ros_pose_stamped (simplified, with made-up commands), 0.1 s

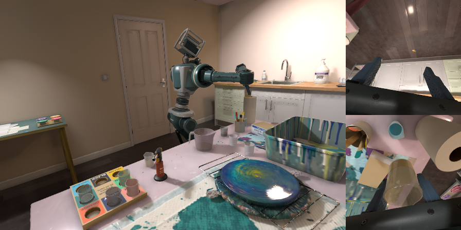R 406 -333 288, 23 -25 -94, 76 65 1, 55. L 408 246 389, 49 -13 -86, 26 97 0, 87. Base. Camera -756 -1380 539, 40 88 -26, 90 -43 -7
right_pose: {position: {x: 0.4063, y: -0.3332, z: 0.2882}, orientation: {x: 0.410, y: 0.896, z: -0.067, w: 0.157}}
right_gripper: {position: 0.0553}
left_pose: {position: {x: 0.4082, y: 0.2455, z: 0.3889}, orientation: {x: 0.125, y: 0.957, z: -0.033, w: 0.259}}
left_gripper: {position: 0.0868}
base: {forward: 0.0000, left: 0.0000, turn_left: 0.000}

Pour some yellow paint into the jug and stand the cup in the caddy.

right_pose: {position: {x: 0.4062, y: -0.3329, z: 0.2886}, orientation: {x: 0.410, y: 0.896, z: -0.067, w: 0.157}}
right_gripper: {position: 0.0486}
left_pose: {position: {x: 0.4080, y: 0.2458, z: 0.3890}, orientation: {x: 0.125, y: 0.957, z: -0.033, w: 0.260}}
base: {forward: -0.0255, left: 0.0022, turn_left: -0.111}
